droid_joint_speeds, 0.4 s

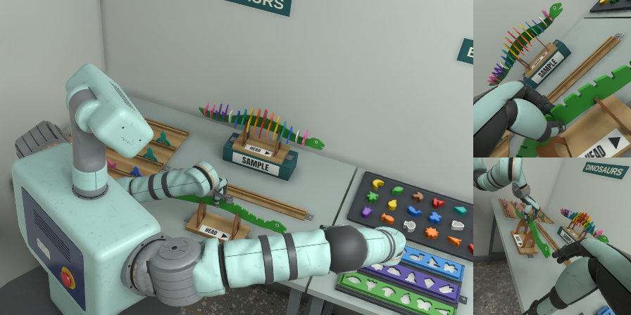R joints 95 58 -129 70 -149 -69 -69, 500 -236 172, -32 32 -89, 41 89 17, 81, tips 13 -10 103, 18 89 104, 3 90 105. L joints 30 14 -37 108 38 -133 117, 463 103 105, 6 0 -100, -88 -48 -5, 1, tips 13 -32 104, 18 -44 106, 4 -46 106. Torso joints 311. Base. Camera -416 -812 1354, 54 53 -65, 74 -67 7

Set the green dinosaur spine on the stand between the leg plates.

[0.00, 0.00, 0.00, 0.00, 0.00, 0.00, 0.00, 0.00, 0.000, 0.000, 0.000, 0.000, 0.000, 0.000, 0.000, 0.000, 0.000, 0.00, 0.04, -0.12, -0.02, -0.11, 0.06, 0.05, 1.00, 0.000, 0.000, 0.000, 0.000, 0.000, 0.000, 0.000, 0.000, 0.000, 0.000, 0.000, 0.000, 0.000]
